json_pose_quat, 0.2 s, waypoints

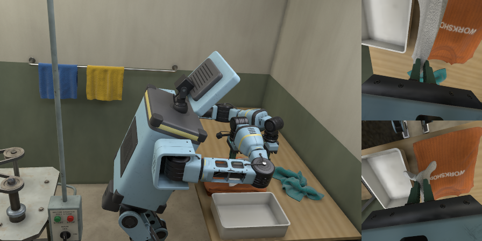R 376 7 1038, 1 0 -100, -2 100 0, 10. L 554 6 1038, 1 0 -100, 0 100 0, 9. Base. Camera -199 -1304 1981, 19 86 -47, 98 -16 11
{"right": {"position": [0.376, 0.007, 1.038], "rotation": [0.005, -0.011, 1.000, 0.002], "gripper": 0.010}, "left": {"position": [0.554, 0.006, 1.038], "rotation": [0.007, 0.000, 1.000, -0.002], "gripper": 0.009}, "base": [0.000, 0.000, 0.000]}

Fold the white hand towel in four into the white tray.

{"right": {"position": [0.375, 0.007, 1.038], "rotation": [0.004, -0.011, 1.000, 0.003], "gripper": 0.005}, "left": {"rotation": [0.008, 0.000, 1.000, -0.002], "gripper": 0.004}, "base": [0.001, -0.024, 0.000]}
